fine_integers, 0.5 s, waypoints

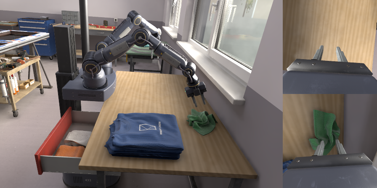R 711 -328 921, 44 -2 -90, 90 -5 44, 38. L 489 376 1011, -1 -42 -91, -100 2 0, 43. Base. Camera 320 -1348 1421, 4 91 -41, 100 -1 7
71064,-32752,92086,20201,19166,4478,3802,48855,37615,101129,19607,-20009,4316,4309,0,0,0

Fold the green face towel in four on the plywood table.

70471,-37382,92574,25226,13548,5146,3802,48865,37607,101125,19609,-20021,4338,4309,-6,2,-1
